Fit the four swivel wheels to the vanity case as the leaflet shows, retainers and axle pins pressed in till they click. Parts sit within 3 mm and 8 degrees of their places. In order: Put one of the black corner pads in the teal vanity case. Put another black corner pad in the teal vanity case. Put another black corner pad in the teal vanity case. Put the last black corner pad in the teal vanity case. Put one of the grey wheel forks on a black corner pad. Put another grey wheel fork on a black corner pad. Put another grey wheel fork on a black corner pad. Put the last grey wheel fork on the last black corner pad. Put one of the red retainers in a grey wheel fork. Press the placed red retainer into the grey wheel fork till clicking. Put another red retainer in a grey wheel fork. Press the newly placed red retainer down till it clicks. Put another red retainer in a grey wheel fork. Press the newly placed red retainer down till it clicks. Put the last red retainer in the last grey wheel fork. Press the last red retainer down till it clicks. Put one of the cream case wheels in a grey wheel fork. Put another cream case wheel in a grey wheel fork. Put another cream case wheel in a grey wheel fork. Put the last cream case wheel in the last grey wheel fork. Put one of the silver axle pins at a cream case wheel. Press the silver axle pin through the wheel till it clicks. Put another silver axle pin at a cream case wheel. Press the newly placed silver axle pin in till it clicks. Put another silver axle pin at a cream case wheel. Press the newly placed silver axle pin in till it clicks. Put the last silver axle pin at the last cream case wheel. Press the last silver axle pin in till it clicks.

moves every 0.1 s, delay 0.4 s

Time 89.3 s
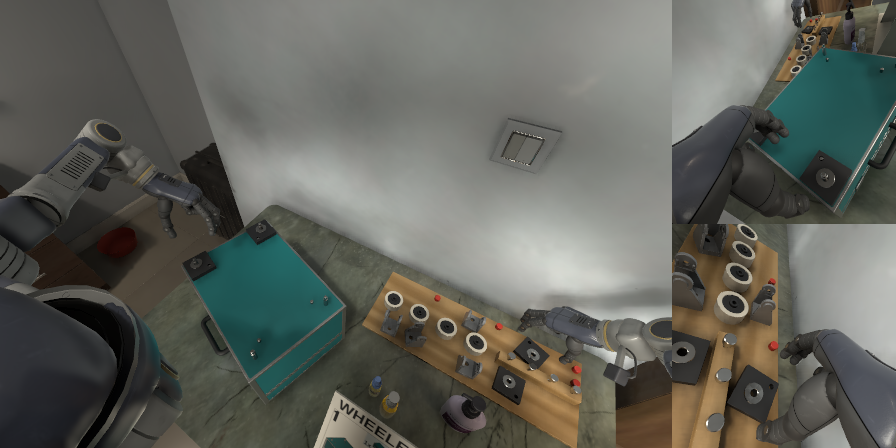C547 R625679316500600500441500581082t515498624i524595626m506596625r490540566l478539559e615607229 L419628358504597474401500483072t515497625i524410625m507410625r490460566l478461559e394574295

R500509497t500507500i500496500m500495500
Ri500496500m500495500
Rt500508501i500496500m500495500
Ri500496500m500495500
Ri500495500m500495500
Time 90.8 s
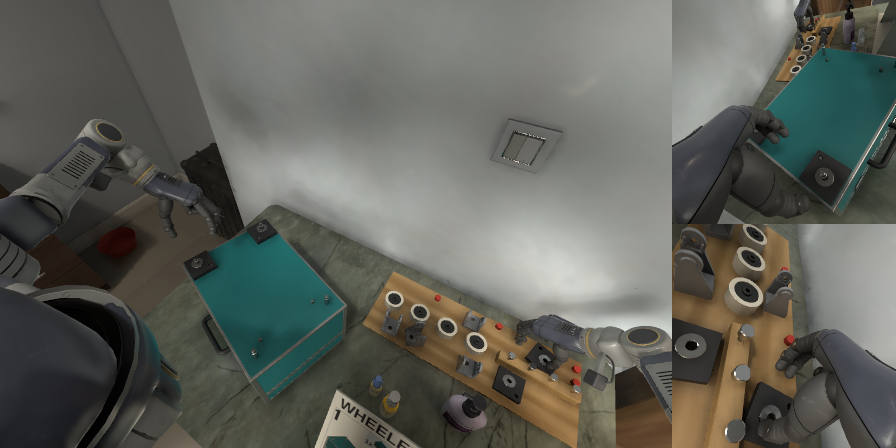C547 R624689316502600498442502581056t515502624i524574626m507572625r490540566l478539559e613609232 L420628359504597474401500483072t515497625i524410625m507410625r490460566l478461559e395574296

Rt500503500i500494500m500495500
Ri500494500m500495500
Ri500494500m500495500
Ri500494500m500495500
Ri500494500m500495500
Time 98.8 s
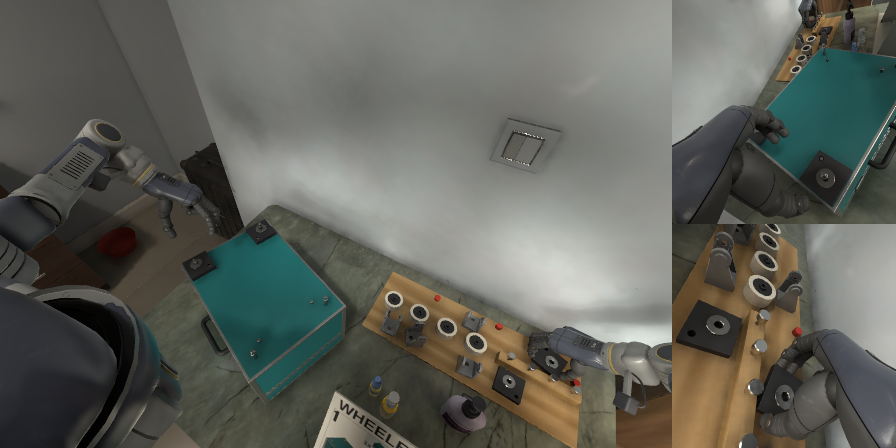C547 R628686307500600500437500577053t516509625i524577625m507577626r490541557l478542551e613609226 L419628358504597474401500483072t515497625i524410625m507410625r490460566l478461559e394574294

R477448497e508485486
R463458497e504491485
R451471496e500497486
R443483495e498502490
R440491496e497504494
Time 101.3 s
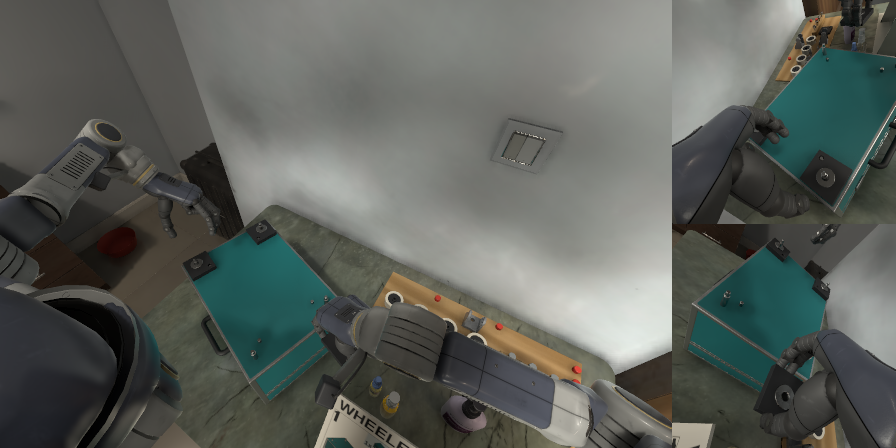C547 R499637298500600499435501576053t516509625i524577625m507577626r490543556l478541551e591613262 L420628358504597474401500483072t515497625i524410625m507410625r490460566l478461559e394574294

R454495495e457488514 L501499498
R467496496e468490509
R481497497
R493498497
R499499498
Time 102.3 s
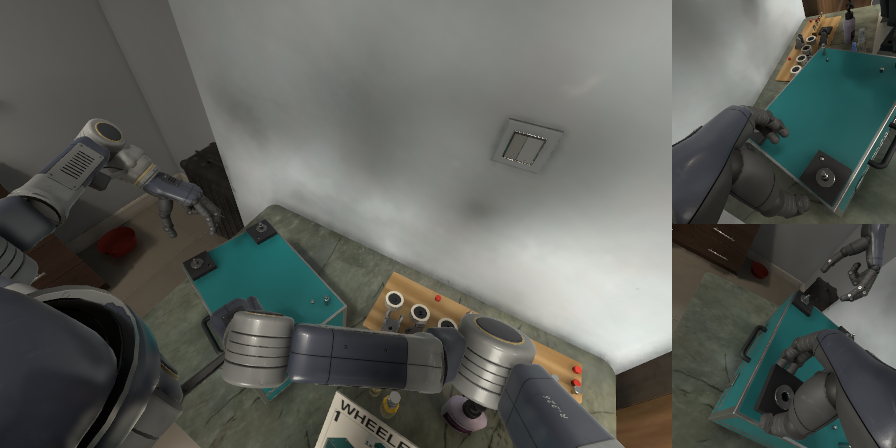C547 R460634295500600499435501576053t516509625i524577625m507577626r490543556l478541551e553605281 L420628358504597474401500483072t515497625i524410625m507410625r490460566l478461559e394574294

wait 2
R501501499
R501503499
R501505499501500499500
R500505500i500489499m499487497
R500505500
R500505500
R501505500501500500500
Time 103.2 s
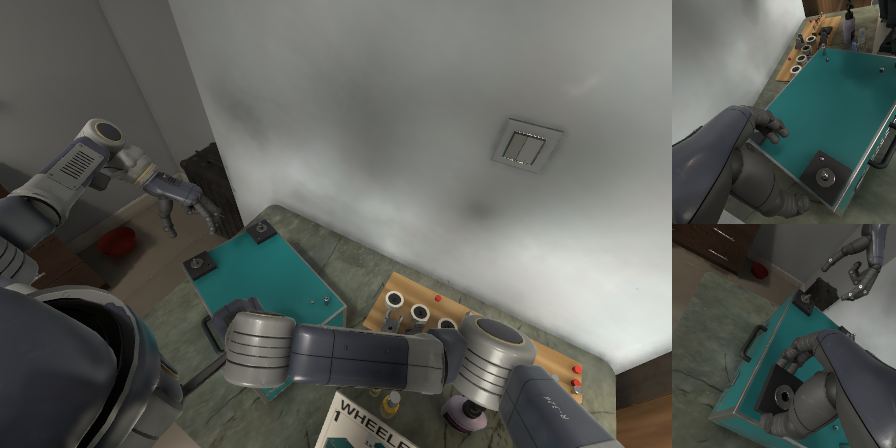C547 R461635296500600499435500576053t516509625i524577625m507577626r490543556l478541551e554605281 L420628358504597474401500483072t515497625i524410625m507410625r490460566l478461559e394574294

R501505500
R500505499
R500505499
R500505498
R501505499
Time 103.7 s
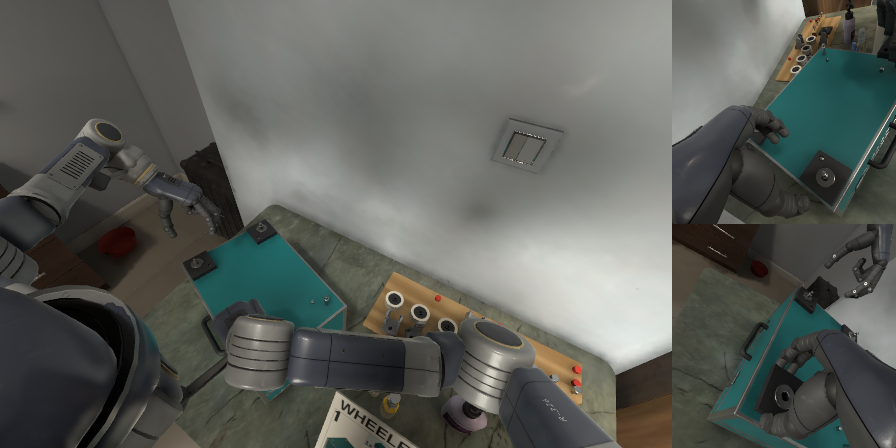C547 R460638296501600500435500576053t516509625i524577626m506577626r490543556l478541551e554606280 L420628358504597474401500483072t515497625i524410625m507410625r490460566l478461559e394574294

R501505499
R501505499
R501505498
R501506498
R501505498
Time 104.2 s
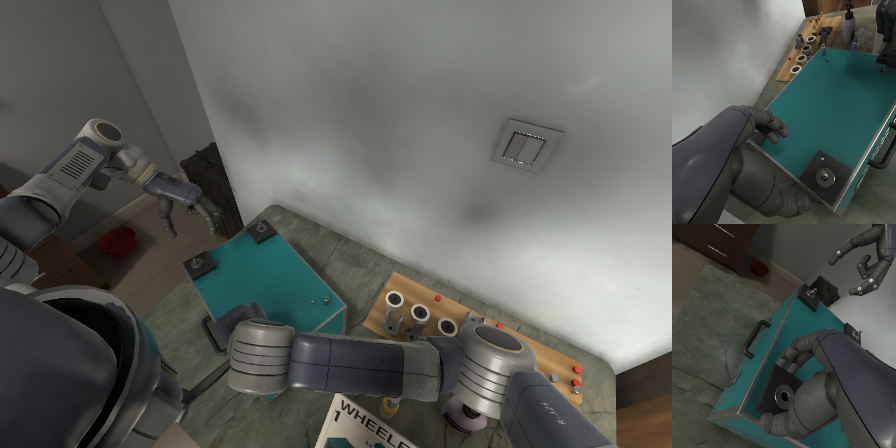C547 R460641296501600501435500576053t516509625i524577626m506577626r490543556l478541551e554608279 L420628358504597474401500483072t515497625i524410625m507410625r490460566l478461559e394574294

R501505498
R501505498
R501505498
R501505498
R501505498
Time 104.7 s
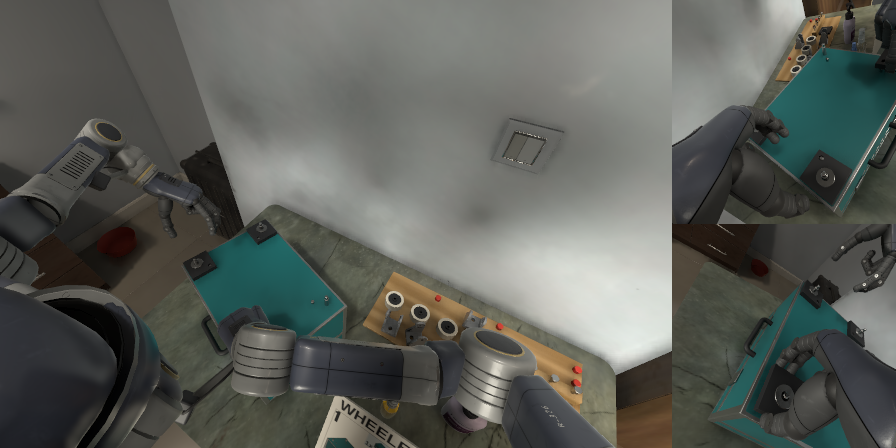C547 R460644296501600501435500576053t516509625i524577626m506577626r490543556l478541551e555609278 L420628358504597474401500483072t515497625i524410625m507410625r490460566l478461559e394574294

R501505498
hold
hold
Rt501524497m499488497
Rt500511499i499495499m500494498
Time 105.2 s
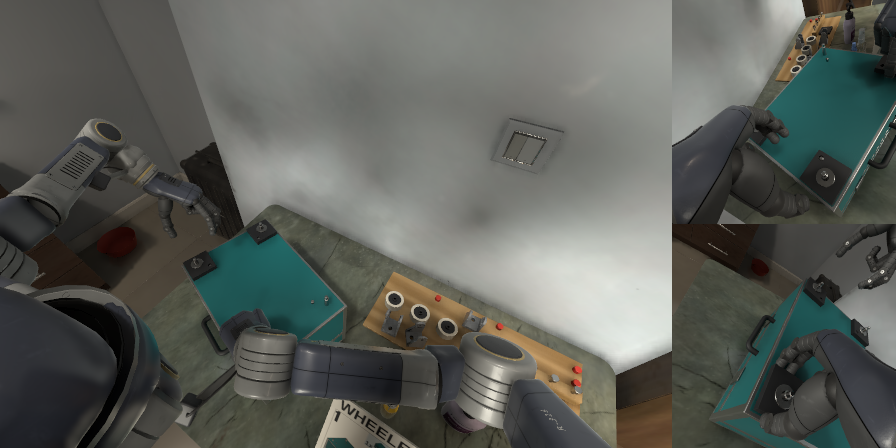C547 R460647296501600501435500576053t516509625i524577626m506577626r490543556l478541551e555610277 L420628358504597474401500483072t515497625i524410625m507410625r490460566l478461559e394574294

Rt500499500i500501500m501500500
Rt500498500i500502500m500501500
Rt500497500i500502500m500502500
Rt500496500i500503500m499503500
Rt500492500i500512500m500512500r500498502l500499501
Rt500486499i500518499m500519499r500499504l500499503
Ri499516499r500497505l501498506
Rt500495500r500499506l500500504
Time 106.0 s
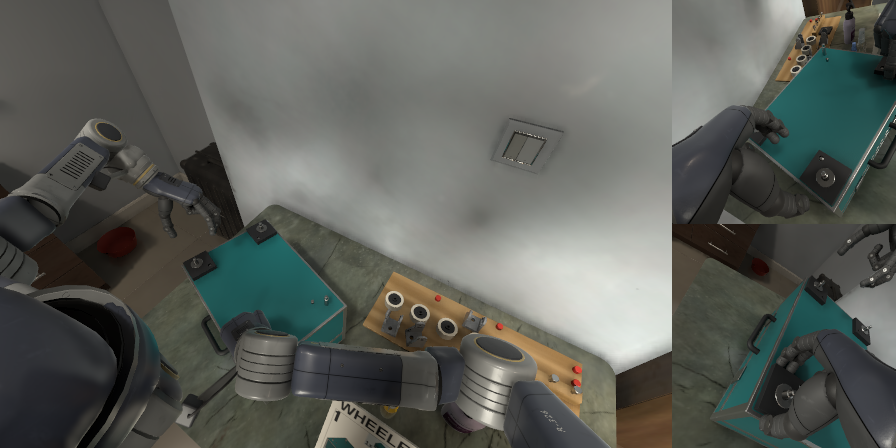C547 R460648296501600501435500576059t515506625i524580626m506580626r490543556l478541551e555611276 L420628358504597474401500483072t515497625i524410625m507410625r490460566l478461559e394574294

Rm500502500l500500502
Rr500501503l500500502
Rt500501500r500500502
R500493499r500500502
R501484499l500500502e497491507
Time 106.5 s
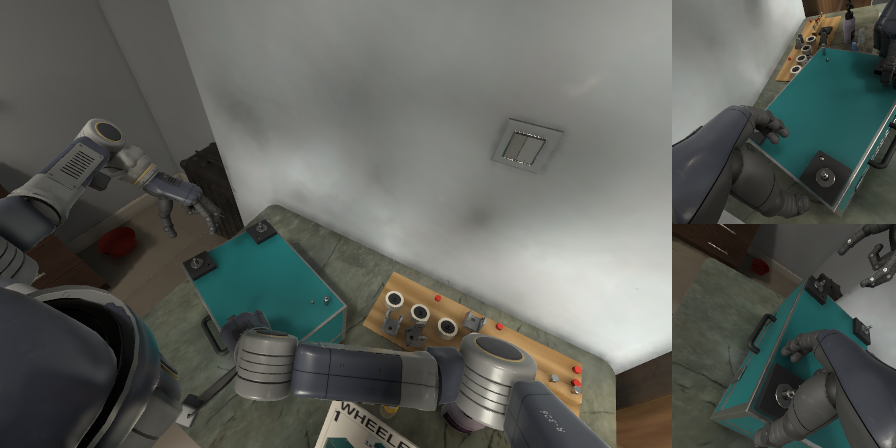C547 R460648296501600501435500576092t515493624i524600625m506599625r490540562l478540556e555611276 L420628358504597474401500483072t515497625i524410625m507410625r490460566l478461559e394574294

R512479502502497502500r500500501
R530480508504493505500l501500501
R546487513505490508500
R554493515506487509500e568509472
R556497514507486510500e570504465
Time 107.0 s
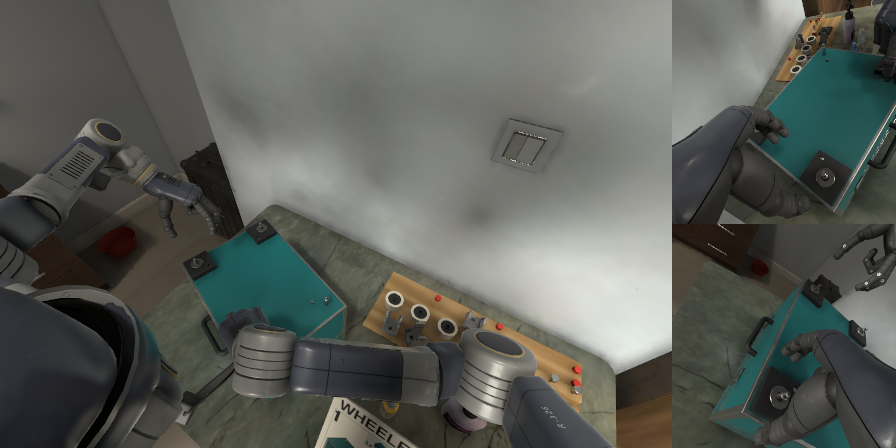C547 R461643297500600501435499576090t515494624i523600625m506599625r490540565l478540559e555609278 L420628358504597474401500483072t515497625i524410625m507410625r490460566l478461559e394574294

R556498513507486511500l500499501
R557499512506486510500
R560501510506487507500
R562502507505490503500
R562503503503495497500e540467473
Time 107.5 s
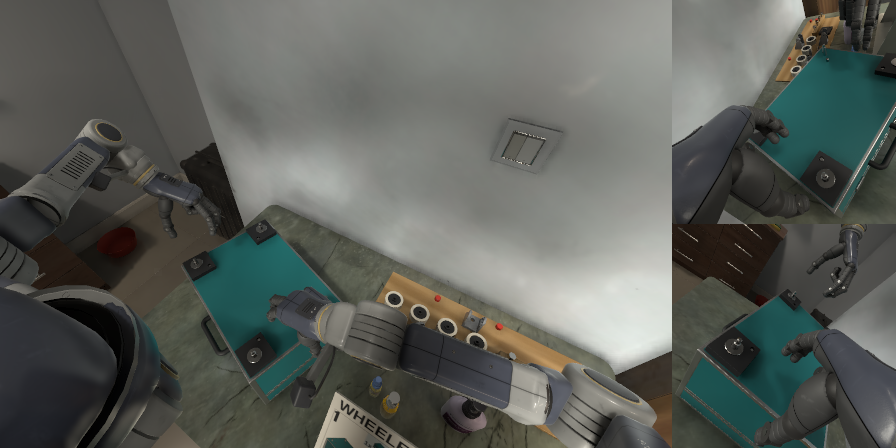C547 R485638304483598510422480559090t515494624i523600625m506599625r490540566l479540559e585612267 L420628358504597474401500483072t515497625i524410625m507410625r490460566l478461559e394574294

R561504499501497493500
R560505496500498492500
R559506493500499492500
R559506491500498491500
R559506490500498491500e512486469
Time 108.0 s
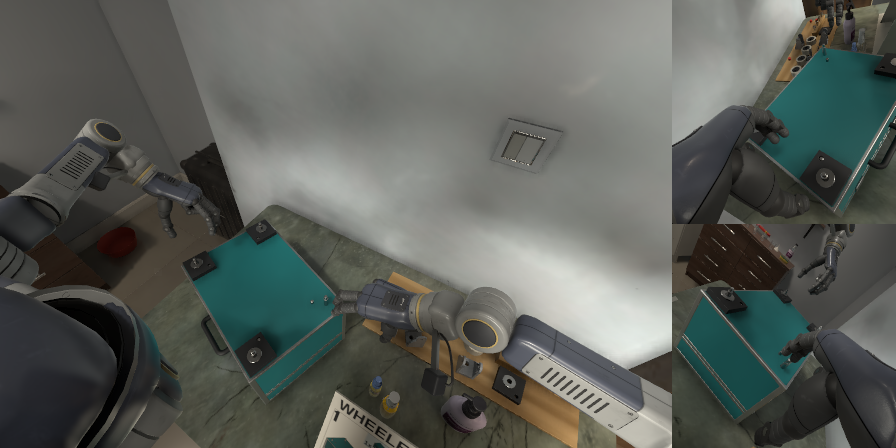C547 R517639309475596515414471542090t515494624i523600625m506599625r490540566l479539560e614600248 L420628358504597474401500483072t515497625i524410625m507410625r490460566l478461559e394574294

R559507490500498491500e510486470
R558509490500498491500e507489471
R557511490500499491500e504492473
R556515490501499491500e502494476
R554521490501498491500e500497481
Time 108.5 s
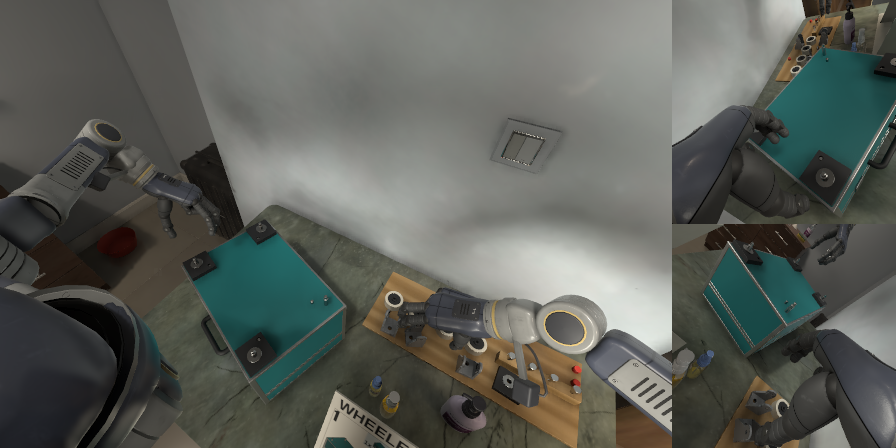C547 R550643305489598515409484539090t515494624i523600625m506599625r490540566l479539560e624592229 L420628358504597474401500483072t515497625i524410625m507410625r490460566l478461559e394574295

R552527490499501493500e498502485
R549533491495507499500e495509490
R545537493492512503500e494513495
R538540493491513504500e493516501
R530538494493512504500e493516504
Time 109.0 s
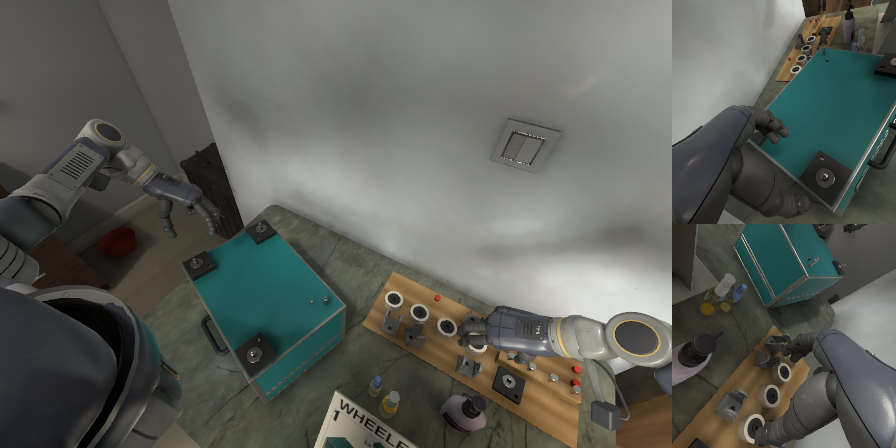C547 R581651301505599516407498537090t515494624i523600625m506599625r490540566l479539560e626588214 L420628358504597474401500483072t515497625i524410625m507410625r490460566l478461559e394574295

R521529496495509503500
R513519497497505501500
R505508498499502500500
hold
R500499499
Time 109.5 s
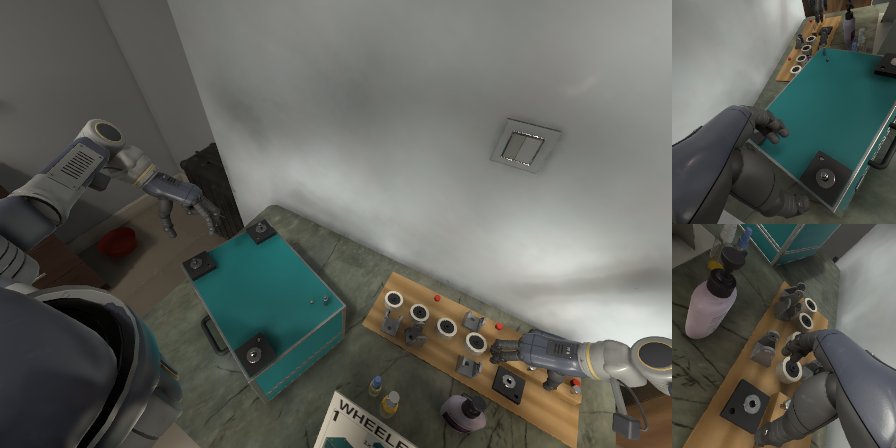C547 R601672297501600502417499555090t515494624i523600625m506599625r490540566l479539560e622595211 L419628358504597474401500483072t515497625i524410625m507410625r490460566l478461559e394574295

hold
R500503498t500506500i500493500m500495500
R498511496
R495520494i500494500m500495500
R494526493t499505500i500494500m500495500
R495527494t499505500i500493500m500495500e493512504
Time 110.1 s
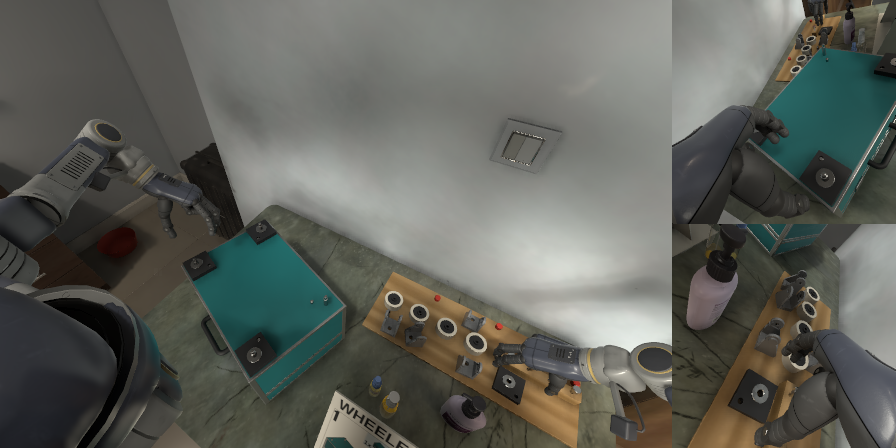C547 R603675297500600500418500558090t515494624i523600625m506599625r490540566l479539560e621598212 L420628358504597474401500483072t515497625i524410625m507410625r490460566l478461559e394574295

R498524496t500505500i500494500m500495500
R499517498500500500500t500505500i500494500m500495500
R500508498t500505500i500494500m500495500
Rt500505500i500494500m500495500
Rt500505500i500495500m500495500
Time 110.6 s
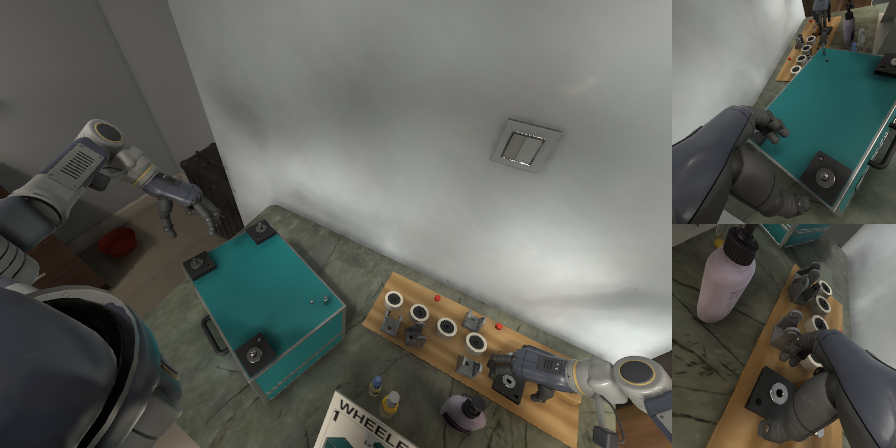C547 R601686294500600500418500558072t515503624i523588625m506591625r490540566l479539560e618603212 L420628358504597474401500483072t515497625i524410625m507410625r490460566l478461559e394574295

Rt500505500i500495500m500495500
Rt500499500i501500500m500495500
Ri500501500m500495500
Rt500503500i500499500m500499500
Rt501514499i499494500m500497499r500500498l500501498
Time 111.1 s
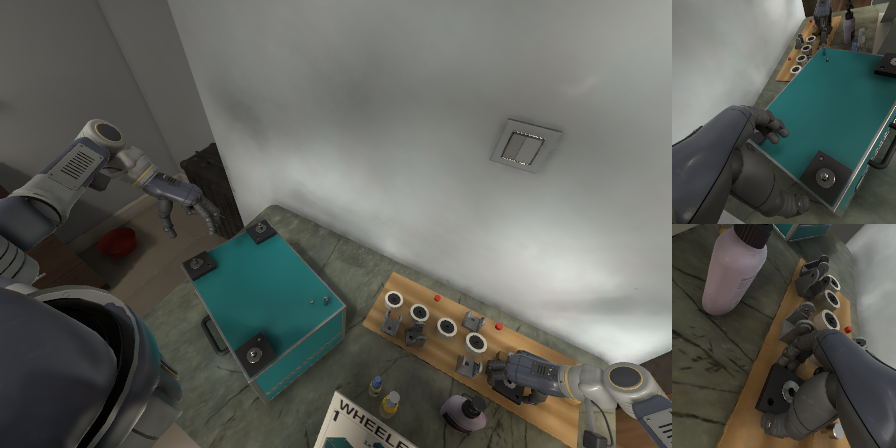C547 R601691294500600500418500558059t515509624i523581625m506584625r490540566l479539560e616605213 L420628358504597474401500483072t515497625i524410625m507410625r490460566l478461559e394574295

Rt501524497i499490499m500493498r500500497l501500497
Rt501525497i499488499m500489498l501500497
Rm500489497r500500497l501500497
Rt502524496i499486498m500487497r500500497
Rl500500498
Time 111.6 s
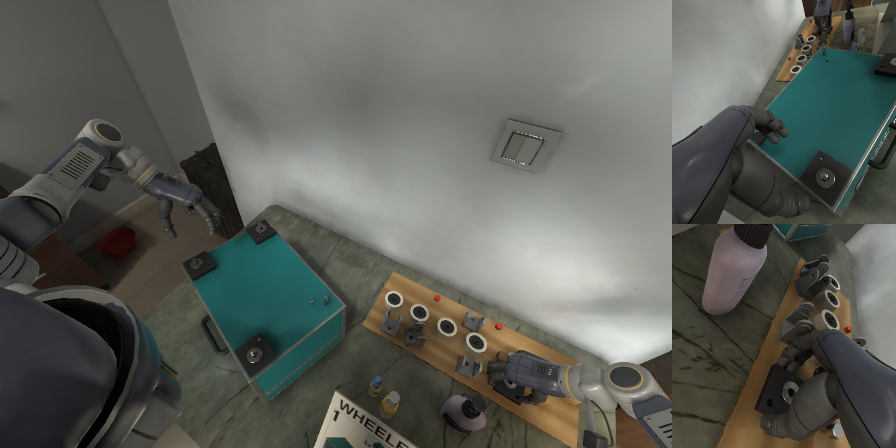C547 R601691294500600500418500558057t515508624i524580625m506580626r490540566l479539560e616605213 L420628358504597474401500483072t515497625i524410625m507410625r490460566l478461559e394574295

Rr500500497l500500498
R500496499
R500487499r500501497l500501498
R497475500500501500500
R490463503499503499500e512480494
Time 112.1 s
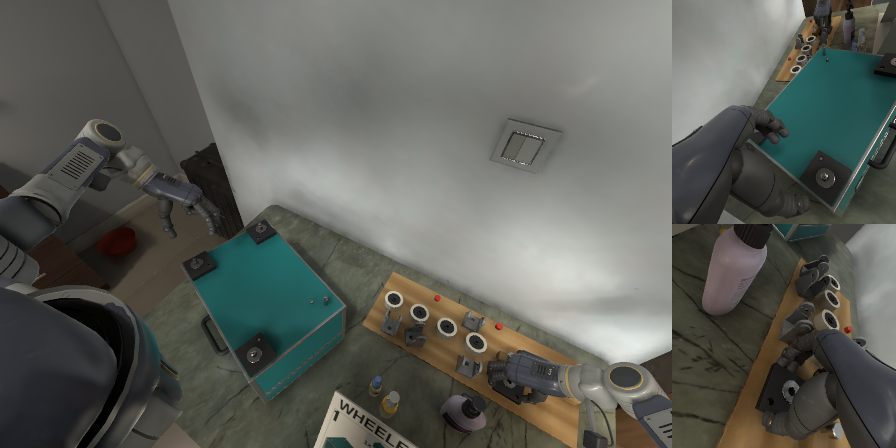C547 R601691294500600500418500558053t515511624i524579625m507580625r491540561l479539555e616605213 L420628358504597474401500483072t515497625i524410625m507410625r490460566l478461559e394574295

R482455506499506498500r499501499l500501499e516472495
R474451508499508497500
R469450509499509497500
R467449510499510497500r500501499l500501499
R467449511499510497500e513468518
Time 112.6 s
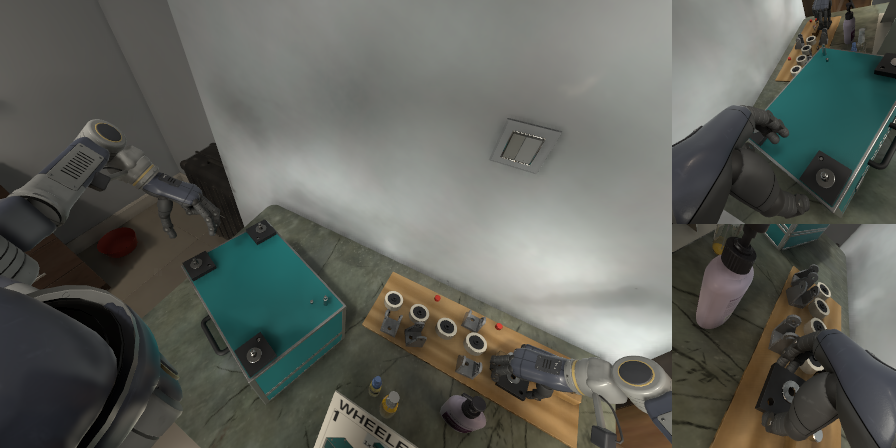C547 R600683294500600500419500559053t515511624i524579625m507580625r491541558l479540553e619600211 L419628358504597474401500483072t515497625i524410625m507410625r490460566l478461559e394574295

R466450511499510498500e511468525
R467450510499511498500
R467450510499511497500
R466451511499510497500
R462454513498510497500e497474550
